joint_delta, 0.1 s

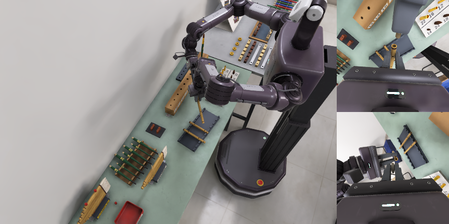R joints 83 33 -95 82 -51 46 123, 482 17 1036, -35 77 -54, 26 -48 -84, 10. L joints 113 25 -125 109 -58 10 111, 445 91 978, 2 -4 -100, -87 -49 0, 12. Torso joints 800. Base. Camera 331 986 2220, 17 -52 -84, -96 -27 -3

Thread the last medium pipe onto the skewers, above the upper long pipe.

R487491503502510488506490 L520533494522526498446488 B500500500
